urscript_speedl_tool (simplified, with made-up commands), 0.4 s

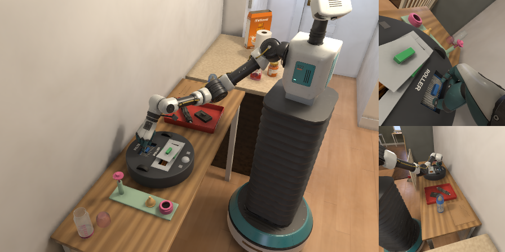R -198 1038 1135, -17 99 4, -38 -3 -93, 29, tips 15 16 125, 15 77 125, 7 44 69, -10 40 61, -22 40 55. Base. Camera 1126, 1 62 78, 100 -1 0

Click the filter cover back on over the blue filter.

speedl(in_tool([-0.001, -0.001, -0.018, 0.00, 0.00, 0.00]), a=5)
rq_move(184)
set_thumb([-0.002, 0.012, -0.002])
set_index([0.000, -0.006, 0.002])
set_middle([0.000, 0.000, 0.006])
set_ring([0.000, 0.000, 0.007])
set_little([0.001, -0.001, 0.002])
set_base([0.000, 0.000, 0.000])
